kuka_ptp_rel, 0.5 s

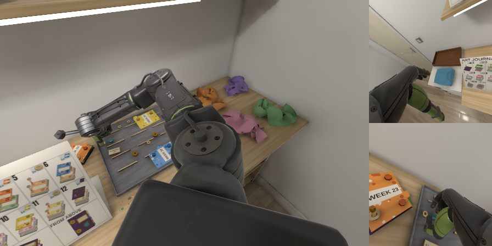R joints 73 58 -100 85 42 -67 101, 532 -445 29, 0 0 -100, 58 -81 0, 10, tips 17 29 107, 18 65 108, 6 43 74, -9 40 66, -22 39 59. L joints 126 43 -82 87 89 -98 44, 497 221 524, 0 0 -100, -100 0 0, 96, tips 15 12 123, 21 -106 124, 4 -106 125, -13 -107 122, -28 -104 102. Torso joints 448. Base. Head -75 45. Camera 44 -80 620, 18 -69 -70, -97 -26 0

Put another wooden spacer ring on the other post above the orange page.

R: PTP_REL {A1 -1.99, A2 -1.50, A3 -0.04, A4 -2.21, A5 -1.05, A6 1.59, A7 1.09}
